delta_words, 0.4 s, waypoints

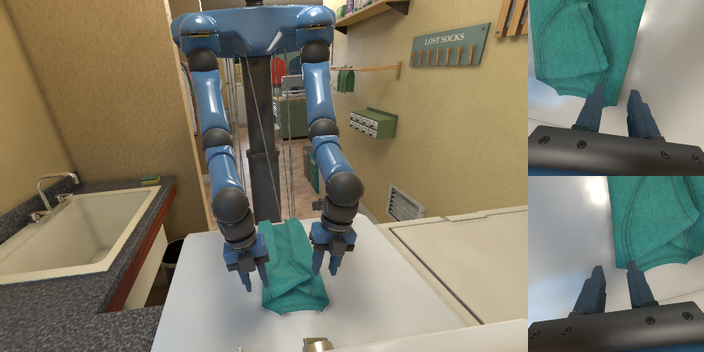R -52 473 437, 16 99 1, 98 -16 9, 31. L 118 470 467, -17 99 -2, 98 17 8, 34. Base. Camera 1478, -3 40 91, 100 7 0

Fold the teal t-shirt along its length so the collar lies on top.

R right 7 down 6 away 4 ccw 1 tipright 1 L right 2 down 8 near 17 ccw 2 close 3 B500500500
